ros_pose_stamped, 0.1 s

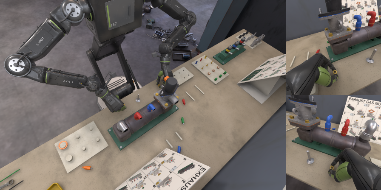R 396 -186 30, -1 44 -90, 100 1 -1, 2, tips 15 34 124, 16 58 125, 7 44 65, -10 42 57, -22 41 52. L 396 77 30, 0 -43 -90, -100 0 0, 2, tips 15 -35 124, 16 -59 124, 7 -45 65, -10 -41 58, -22 -41 52. Base. Camera 769 -378 821, -40 35 -85, 58 81 6
right_pose: {position: {x: 0.3959, y: -0.1863, z: 0.0304}, orientation: {x: -0.687, y: -0.690, z: -0.158, w: 0.164}}
right_gripper: {position: 0.0021}
right_thumb: {thumb_x: 0.0151, thumb_y: 0.0341, thumb_z: 0.1239}
right_index: {index_x: 0.0158, index_y: 0.0583, index_z: 0.1248}
right_middle: {middle_x: 0.0066, middle_y: 0.0441, middle_z: 0.0649}
right_ring: {ring_x: -0.0103, ring_y: 0.0424, ring_z: 0.0573}
right_little: {little_x: -0.0217, little_y: 0.0414, little_z: 0.0525}
left_pose: {position: {x: 0.3960, y: 0.0775, z: 0.0302}, orientation: {x: 0.690, y: -0.689, z: 0.157, w: 0.157}}
left_gripper: {position: 0.0021}
left_thumb: {thumb_x: 0.0149, thumb_y: -0.0348, thumb_z: 0.1239}
left_index: {index_x: 0.0160, index_y: -0.0591, index_z: 0.1245}
left_middle: {middle_x: 0.0068, middle_y: -0.0448, middle_z: 0.0649}
left_ring: {ring_x: -0.0096, ring_y: -0.0415, ring_z: 0.0577}
left_little: {little_x: -0.0215, little_y: -0.0409, little_z: 0.0522}
base: {forward: 0.0000, left: 0.0000, turn_left: 0.000}

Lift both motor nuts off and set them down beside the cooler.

right_pose: {position: {x: 0.3962, y: -0.1865, z: 0.0177}, orientation: {x: -0.688, y: -0.689, z: -0.158, w: 0.162}}
right_gripper: {position: 0.0000}
right_thumb: {thumb_x: 0.0158, thumb_y: 0.0391, thumb_z: 0.1222}
right_index: {index_x: 0.0165, index_y: 0.0536, index_z: 0.1233}
right_middle: {middle_x: 0.0065, middle_y: 0.0441, middle_z: 0.0647}
right_ring: {ring_x: -0.0105, ring_y: 0.0427, ring_z: 0.0570}
right_little: {little_x: -0.0211, little_y: 0.0405, little_z: 0.0522}
left_pose: {position: {x: 0.3959, y: 0.0775, z: 0.0182}, orientation: {x: 0.691, y: -0.688, z: 0.158, w: 0.156}}
left_gripper: {position: 0.0000}
left_thumb: {thumb_x: 0.0158, thumb_y: -0.0388, thumb_z: 0.1226}
left_index: {index_x: 0.0166, index_y: -0.0550, index_z: 0.1233}
left_middle: {middle_x: 0.0068, middle_y: -0.0448, middle_z: 0.0648}
left_ring: {ring_x: -0.0096, ring_y: -0.0416, ring_z: 0.0576}
left_little: {little_x: -0.0213, little_y: -0.0409, little_z: 0.0521}
